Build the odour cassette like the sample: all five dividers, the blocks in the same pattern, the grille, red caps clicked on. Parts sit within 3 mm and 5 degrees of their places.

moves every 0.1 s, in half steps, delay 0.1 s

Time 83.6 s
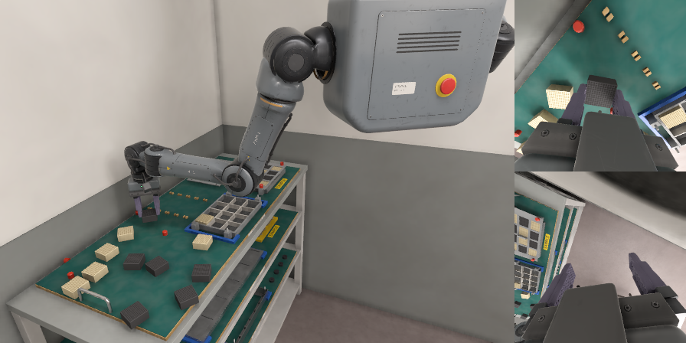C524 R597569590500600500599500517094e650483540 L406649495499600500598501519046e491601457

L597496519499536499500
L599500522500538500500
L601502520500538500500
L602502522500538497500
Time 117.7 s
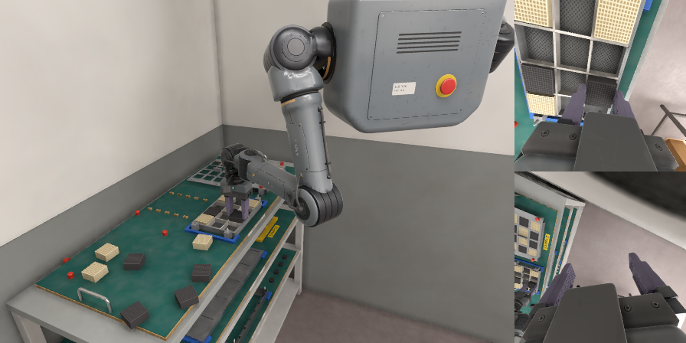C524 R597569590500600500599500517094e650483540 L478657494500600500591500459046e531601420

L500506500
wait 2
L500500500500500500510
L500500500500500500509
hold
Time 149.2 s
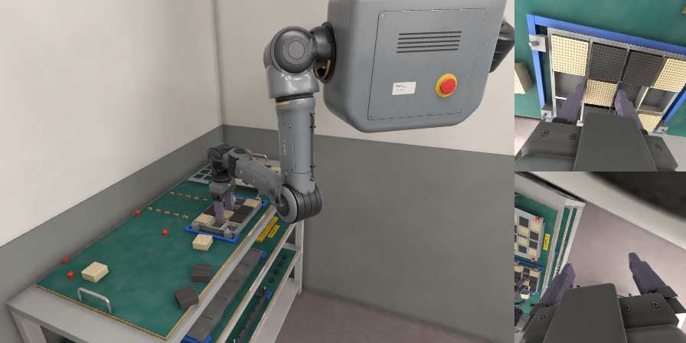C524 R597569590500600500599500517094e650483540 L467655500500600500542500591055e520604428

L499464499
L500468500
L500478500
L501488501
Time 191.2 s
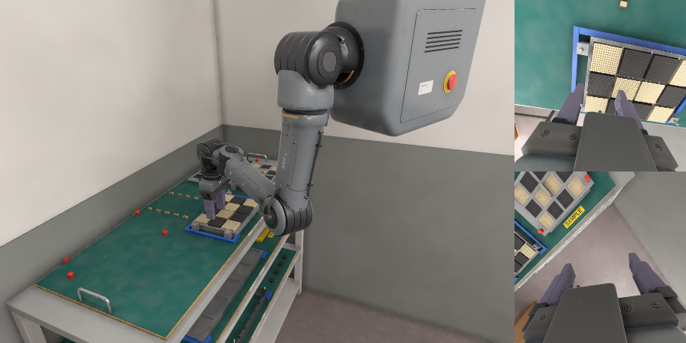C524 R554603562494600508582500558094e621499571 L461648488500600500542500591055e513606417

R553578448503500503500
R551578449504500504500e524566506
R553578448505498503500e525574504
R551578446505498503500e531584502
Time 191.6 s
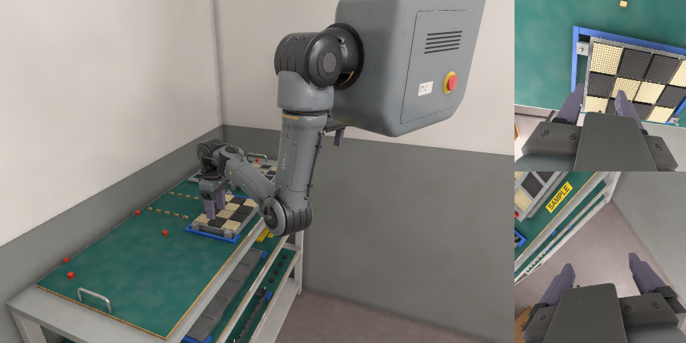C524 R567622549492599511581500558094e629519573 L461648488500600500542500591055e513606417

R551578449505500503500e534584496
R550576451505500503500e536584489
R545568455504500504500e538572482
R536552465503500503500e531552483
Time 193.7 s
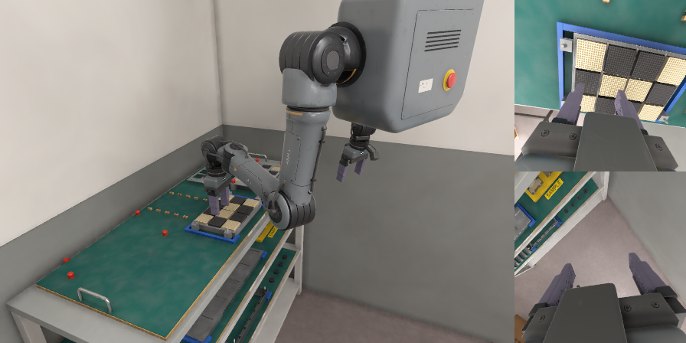C524 R584643541488598516581500558094e643541576 L464648495500600500542500591055e516606423

hold
hold
hold
hold
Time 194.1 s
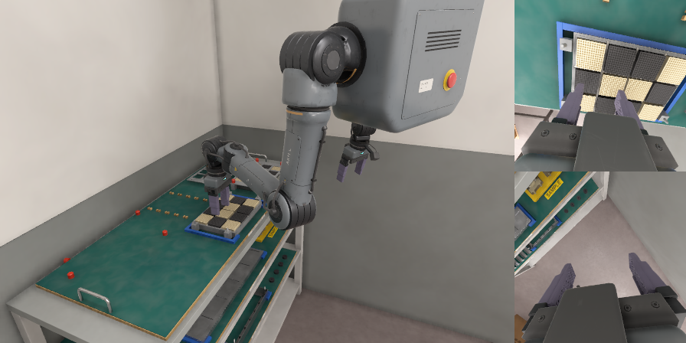C524 R584643541488598516581500558094e643541576 L464648495500600500542500591055e516606423

hold
hold
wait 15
B500500495
B500500485
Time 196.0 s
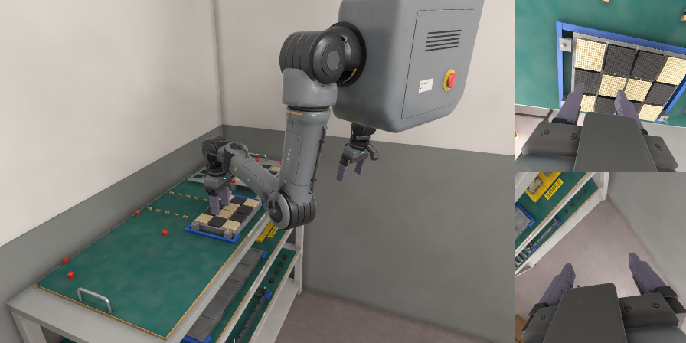C524 R584643541489598516581500558094e643541576 L464648495500600500542500591055e516606423

B500500473
B500500461
B500500450
B500500441
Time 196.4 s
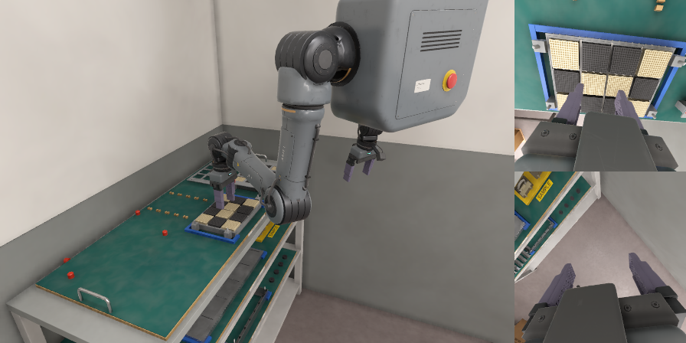C524 R593643540490598517587500550094e652541570 L469648506500600500551500586055e514606428

B500500434
B500500429
B500500426
B500500425
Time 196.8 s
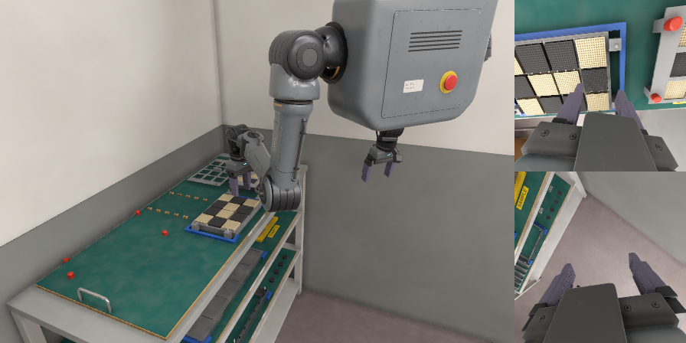C524 R611643536494598519595500531094e674541554 L483648528500600500567500574055e511606442

B500500426
B500500429
B500500434
B500500441
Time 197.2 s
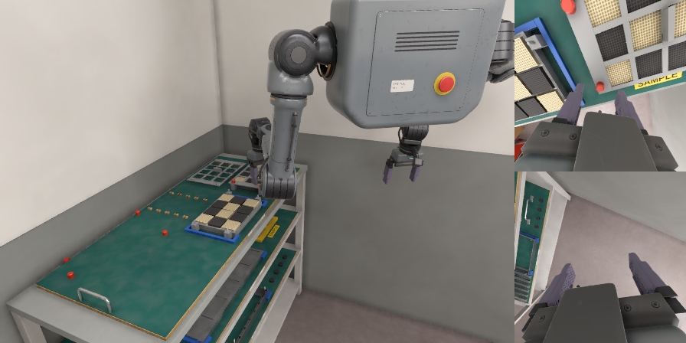C524 R631643526499598520600500507094e699541524 L505648550500600499584500555055e511606462

B500500450
B500500460
B500500472
B500500484
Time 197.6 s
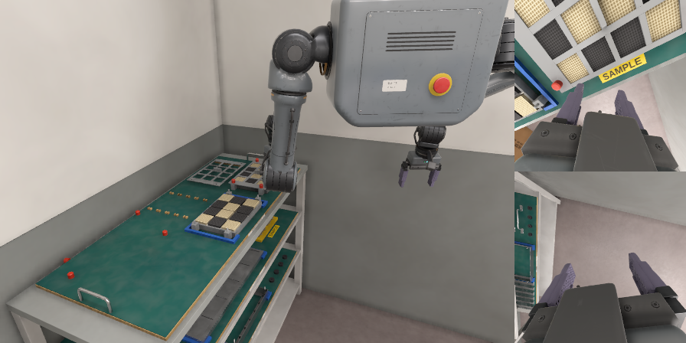C524 R640643519501598520600500494094e708541508 L518648559500600499590500544055e513606470

hold
hold
L490500506500496500471 B500500500
L474500515500492500500
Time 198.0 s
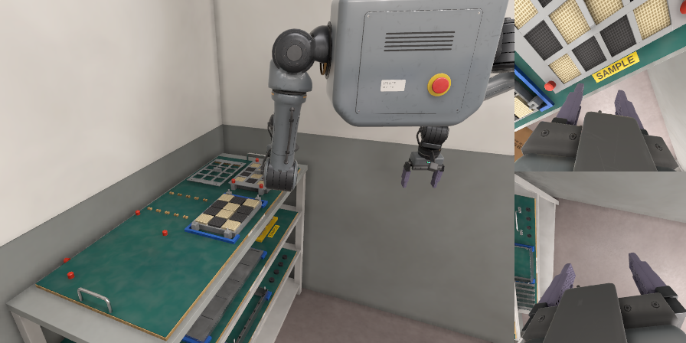C524 R641643518501598520600500493094e708541507 L518648560500600500590500544055e513606472

L450498531500486500500
L428498542500480500500
L415498552500476500500
L409500554501474501500
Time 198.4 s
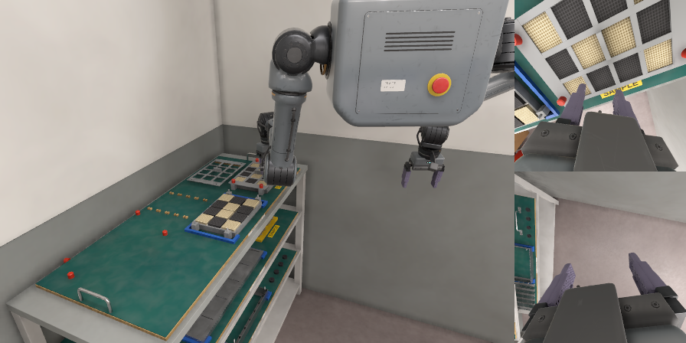C524 R641643518501598520600500493094e708541507 L506648567501600499584500554041e513605477

L406500554501472501500
L406500554501472501500
L407498555501474501500
L409498554500474500500
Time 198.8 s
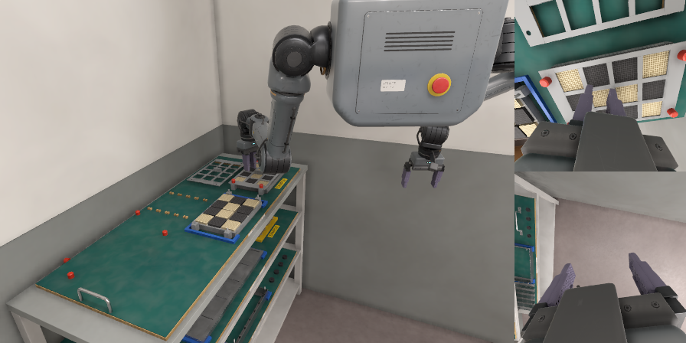C524 R641643518501598520600500493094e708541507 L486648579500600500571500571026e510601491

L408500553500472500500
L406500554501472501500
L407498555500474503500
L410500553500476503500
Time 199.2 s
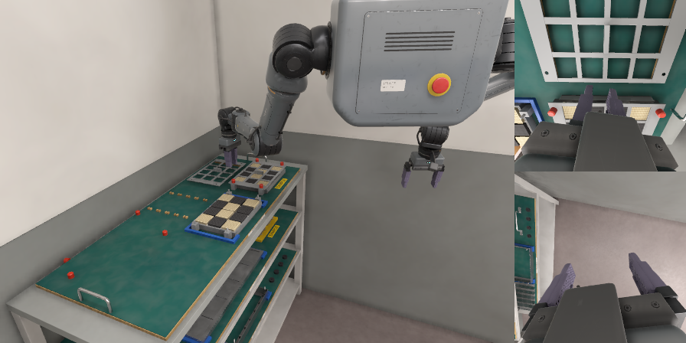C524 R641643518501598520600500493094e708541507 L463649592501600499553500585026e501589513

L427510544501478501500
L447520531501484501500
L472522517501492501500
L490518506
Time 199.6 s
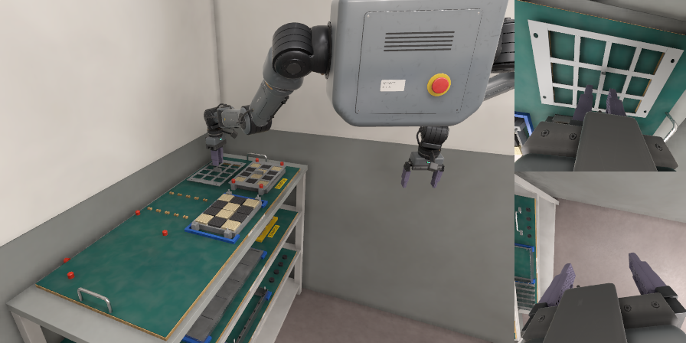C524 R641643518501598520600500493094e708541507 L451651599500600499542500591026e496579523

L499512501
hold
hold
L500506500
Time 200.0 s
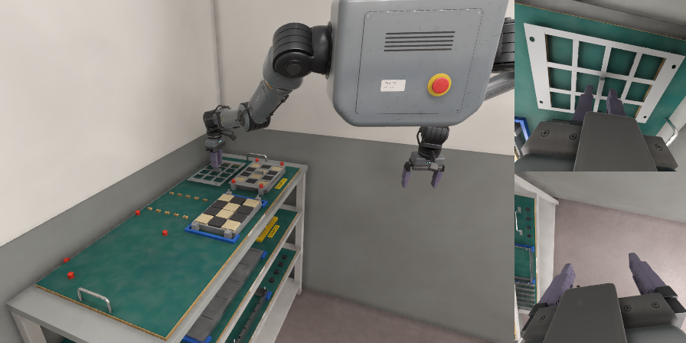C524 R641643518501598520600500493094e708541507 L450653600500600500542500591026e494576525

L501514499
L500522500
L501526501
L500522500
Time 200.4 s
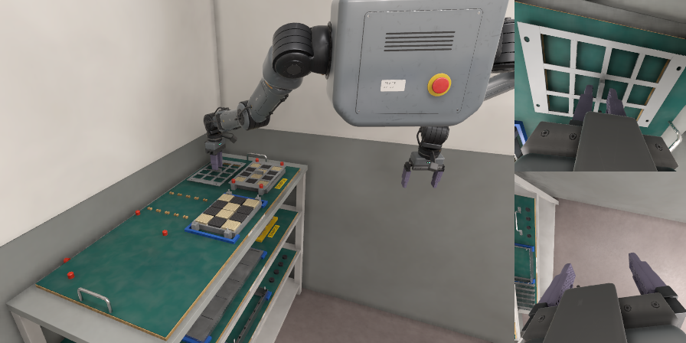C524 R641643518501598520600500493094e708541507 L451657600500600500542500591026e494575526

L500514500
hold
hold
L500500500500498500474
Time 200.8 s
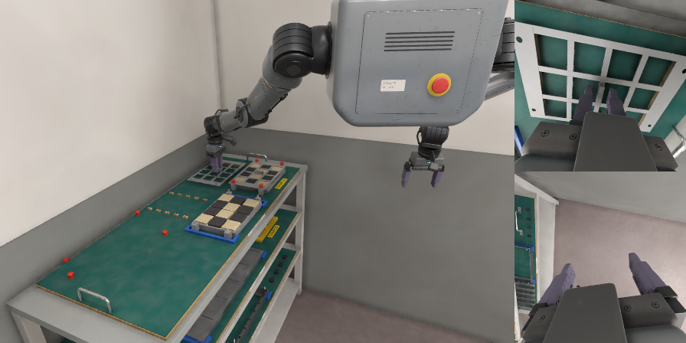C524 R641643518501598520600500493094e708541507 L451659600500600500542500591026e493573527

hold
hold
hold
hold
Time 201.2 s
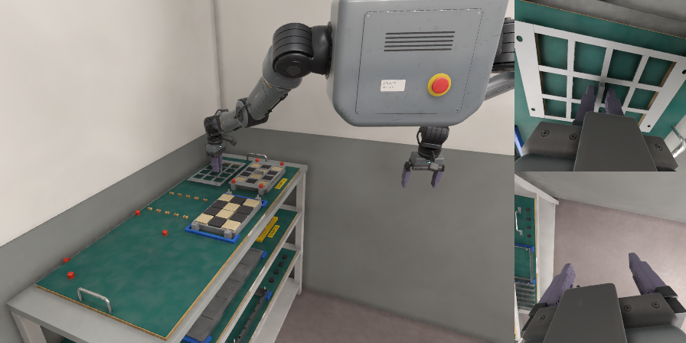C524 R641643518501598520600500493094e708541507 L451659600500600500541500591014e493573527

hold
hold
hold
L500490500
L500476500
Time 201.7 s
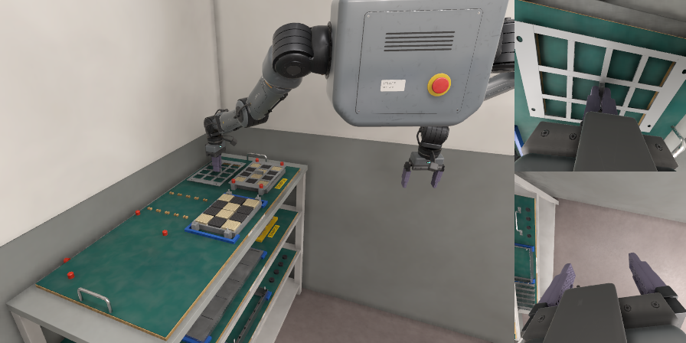C524 R641643518501598520600500493094e708541507 L451659600500600500541500591007e493573527

L500458500
L500446500
L500454500
L500470500
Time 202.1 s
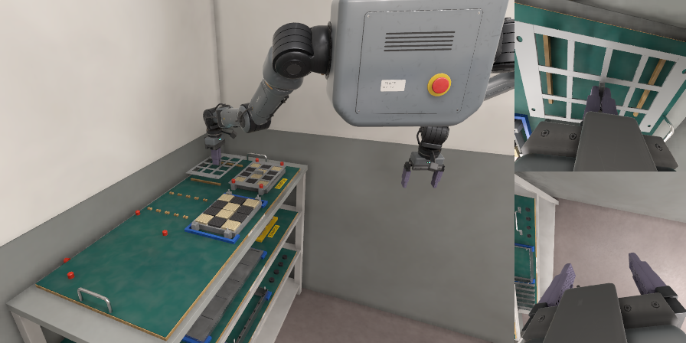C524 R641643518501598520600500493094e708541507 L451650600500600500541500591007e495577524

L500484500
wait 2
L500500500
hold
B494502500
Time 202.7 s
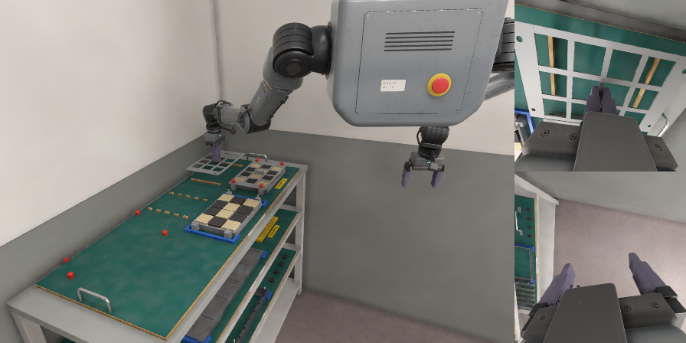C524 R641643518501598520600500493094e708541507 L451647600500600500541500591007e495578523

B484506500
B472510500
B462514500
B454517500
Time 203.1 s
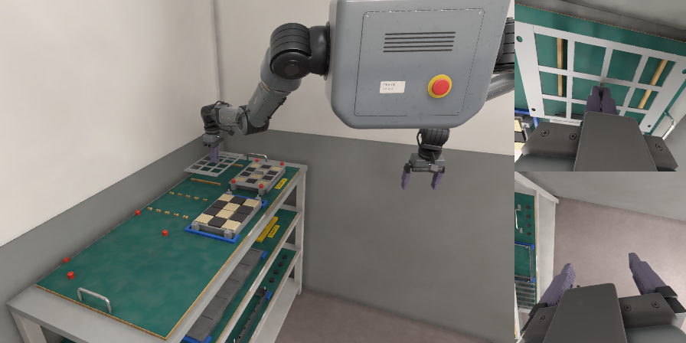C524 R637643510501598520600500493094e703541496 L447647592500600500541500591007e490578513

B447520499
B443521499
B441522500
B441522500
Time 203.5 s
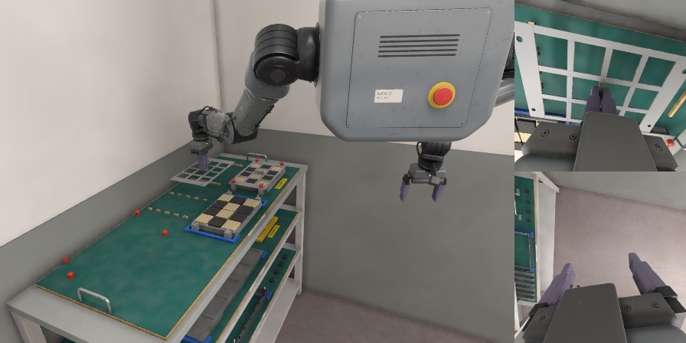C524 R628643490501598520600500493094e696541479 L438647572500600500541500591007e482578495

B443521500
B448519500
B454517500
B462514499
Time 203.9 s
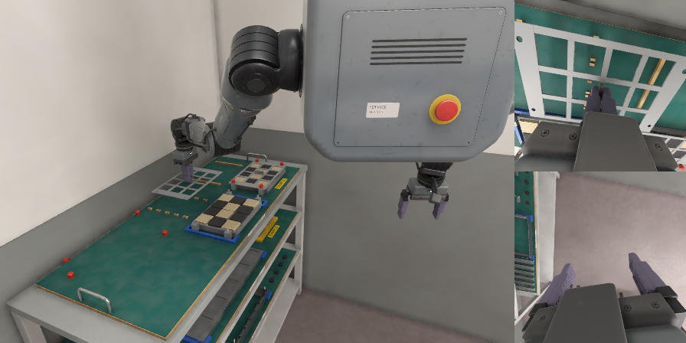C524 R616643462501598520600500493094e682541450 L426647544500600500541500591007e469578466

B472510499
B484506500
hold
hold
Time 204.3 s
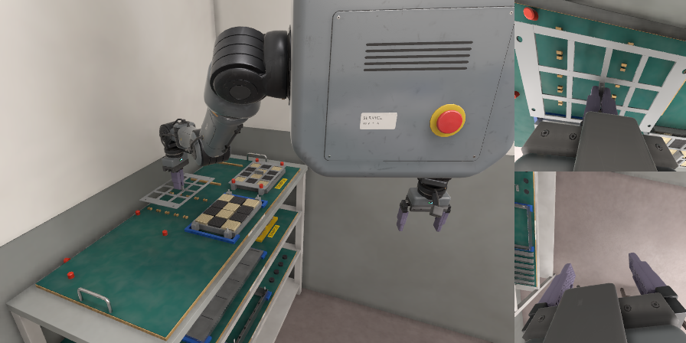C524 R611643452502598520600500493094e678541441 L421647534500600500541500591007e465578458

hold
hold
hold
hold
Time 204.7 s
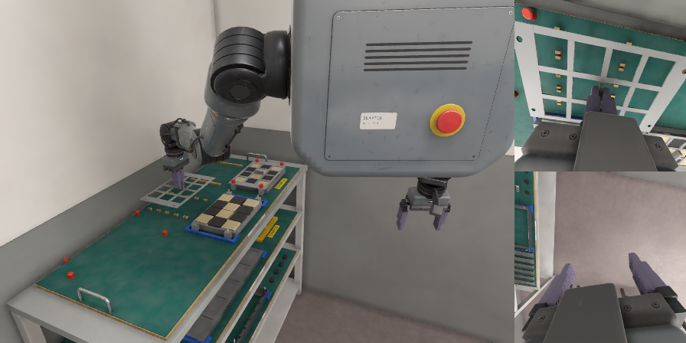C524 R611643453502598520600500493094e679541442 L421647535500600500541500591007e465578459

hold
L510500494
L526500485
L551502471
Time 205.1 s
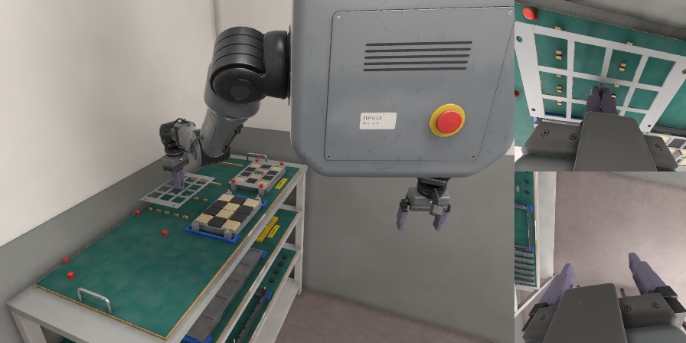C524 R611643453501598520600500493094e679541442 L422647534500600500541500591007e466579458

L572502458
L585504448
L590504444
L593502445
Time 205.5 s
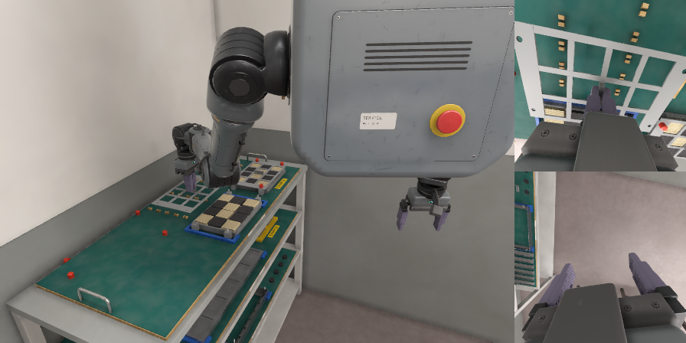C524 R611643453502598520600500493094e679541442 L439647524499600500541500591007e475594441

L593502445
L593502445
L587504447
L572508458
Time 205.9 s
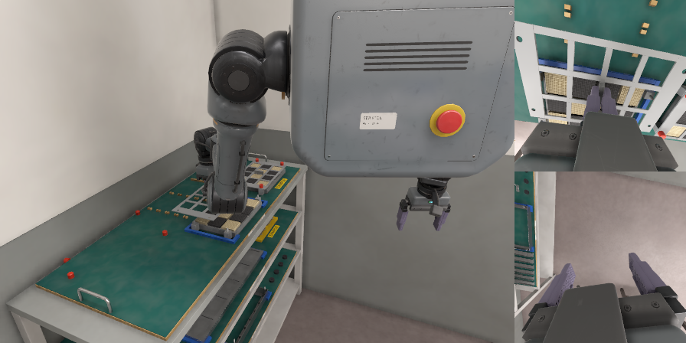C524 R611643453502598520600500493094e679541442 L459647512500600500541500591007e478601425

L553512469
L531512483
L510510494
L501506499
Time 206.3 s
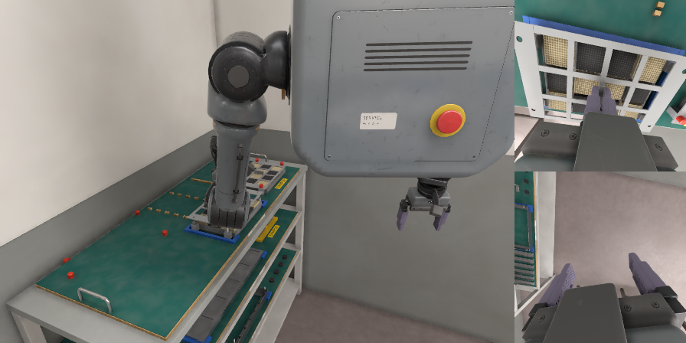C524 R611643453502598520600500493094e679541442 L470650506500600500541500591007e479603420

hold
hold
L499502501
L499504501
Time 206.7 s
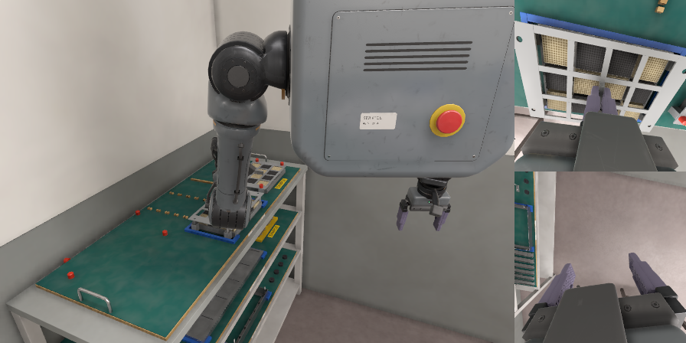C524 R611643453502598520600500493094e679541442 L470650506500600500541500591007e479603420

L499506501
L499506501
L500508500
L500510500
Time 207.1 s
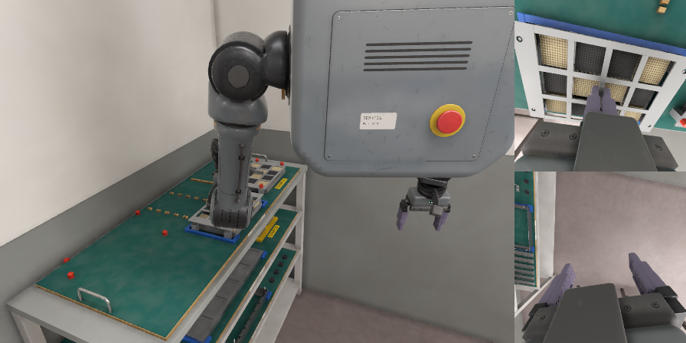C524 R611643453502598520600500493094e679541442 L469652506500600500541500591007e481603420

L500512500
L500512500
hold
hold
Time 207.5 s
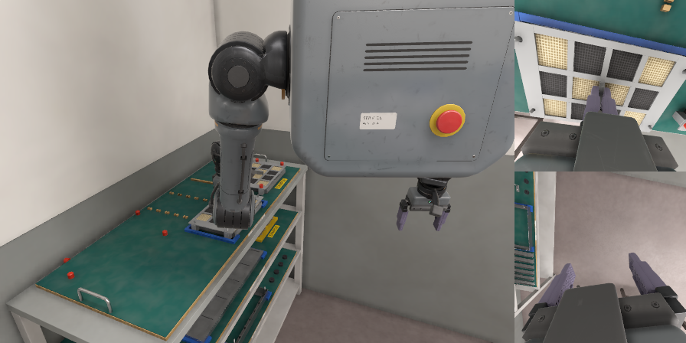C524 R611643453502598520600500493094e679541442 L469654506500600500541500591007e482603420

hold
L500500500500500500519
hold
hold
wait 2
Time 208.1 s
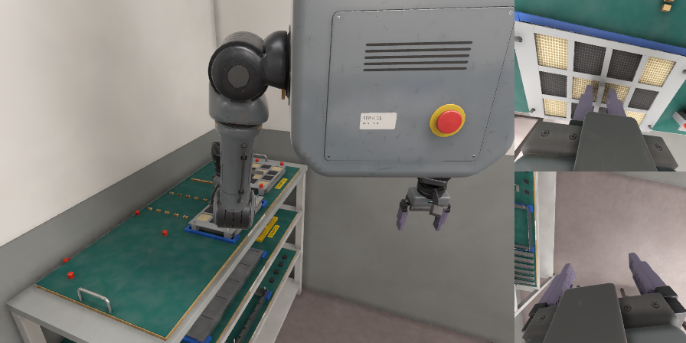C524 R611643453502598520600500493094e679541442 L469654506500600500541500591026e482603420

hold
L497494500500500500506
L496484498
L484476491
L461474481
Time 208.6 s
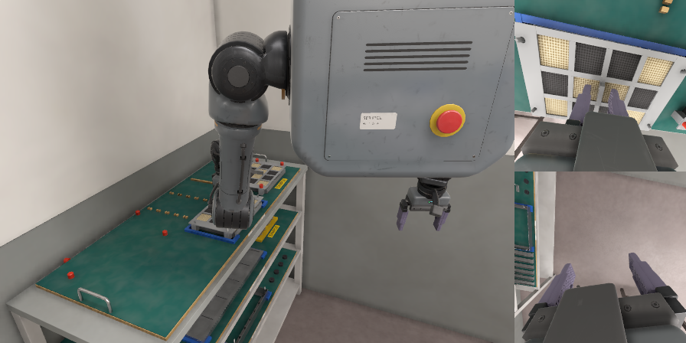C524 R611643453502598520600500493094e679541442 L469652506500600500541500591032e480603420

L437480468
L418490458
L409498452
L407500452
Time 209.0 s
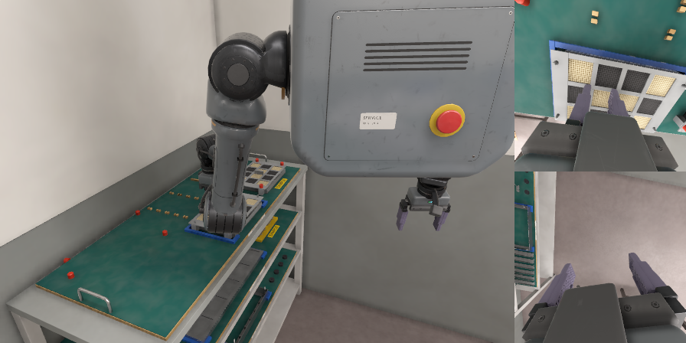C524 R611643453501598520600500493094e679541442 L456649500500600500541500591032e476604415

L404500452500502500500
L404500452
L408502453
L413504457
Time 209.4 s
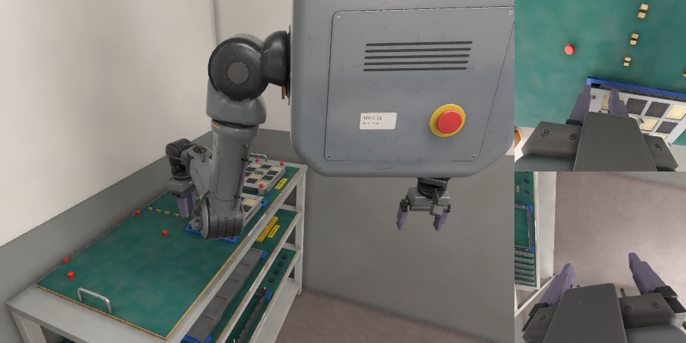C524 R611643453501598520600500493094e679541442 L435649489501600500542500591032e474604411

L430514466
L453528477
L477534486
L493528495
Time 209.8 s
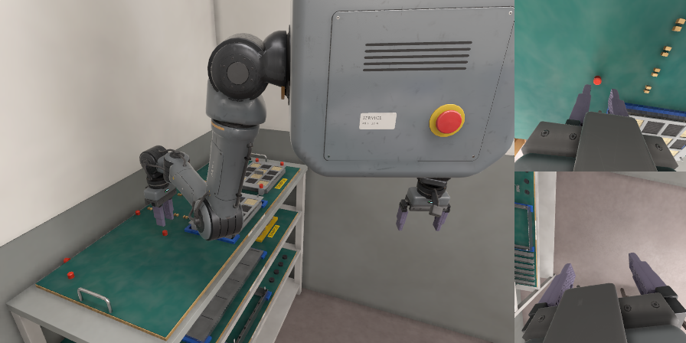C524 R611643453501598520600500493094e679541442 L419653481501600500542500591032e474604412

L499516501
L499506501
hold
hold
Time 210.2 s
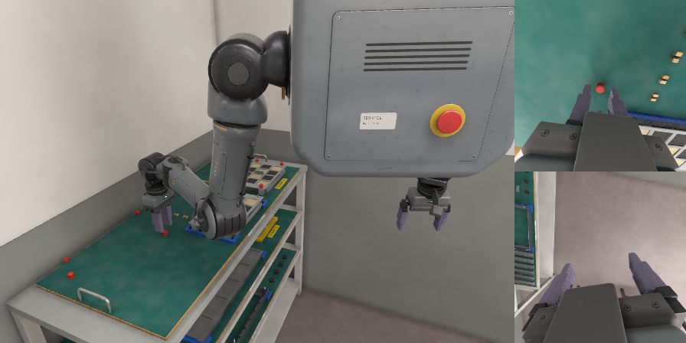C524 R611643453502598520600500493094e679541442 L418656480500600500542500591032e475604413

hold
L500506500
L501514501
L501520501
L501524501
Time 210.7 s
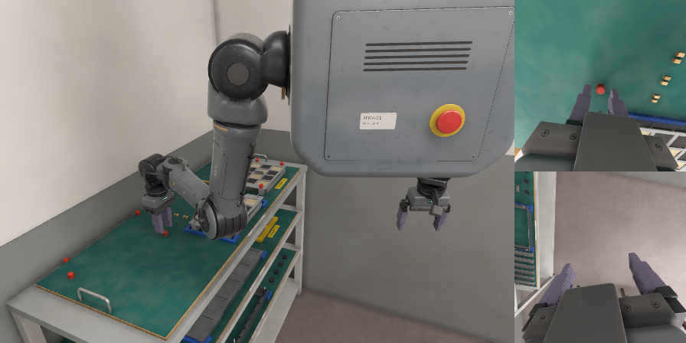C524 R611643453502598520600500493094e679541442 L418657480500600500542500591032e476604413

L501520501
L500512500
hold
hold
